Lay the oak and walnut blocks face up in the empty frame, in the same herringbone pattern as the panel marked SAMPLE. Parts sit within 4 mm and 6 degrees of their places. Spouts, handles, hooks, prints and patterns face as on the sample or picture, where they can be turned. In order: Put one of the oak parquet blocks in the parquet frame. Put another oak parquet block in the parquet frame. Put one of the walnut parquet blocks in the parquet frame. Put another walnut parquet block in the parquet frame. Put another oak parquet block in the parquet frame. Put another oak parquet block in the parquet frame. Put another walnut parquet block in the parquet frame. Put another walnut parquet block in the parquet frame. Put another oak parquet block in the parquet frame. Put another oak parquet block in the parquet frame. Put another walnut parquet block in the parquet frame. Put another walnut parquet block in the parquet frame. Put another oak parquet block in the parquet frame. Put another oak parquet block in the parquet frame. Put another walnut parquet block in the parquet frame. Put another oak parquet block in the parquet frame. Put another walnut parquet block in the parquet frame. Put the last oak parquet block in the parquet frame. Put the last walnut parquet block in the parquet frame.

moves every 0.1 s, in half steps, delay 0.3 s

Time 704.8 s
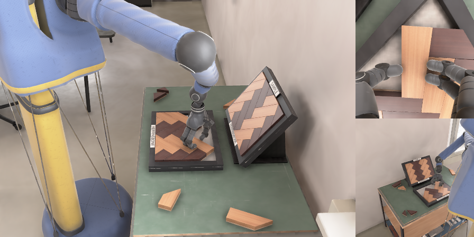C534 R519762587500600500431500428045t500465659i515532660m485532660e509610501

hold
Rt500509496i500493498m500493498
Rt500504498i500497499m500497499
Rt500500501i500501500m500501500
R498484500
R498468498
R501456486t500500499i500501500m500502500
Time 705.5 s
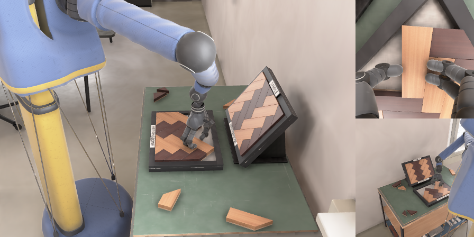C534 R519762587500600500431500428045t500465659i515533660m485533660e509610501

R509454467500498500500i500501500m500501500
R523466432500494500500t500499499
R534482399500492500500
R540494378500490500500
R544498374500488500500e415494443
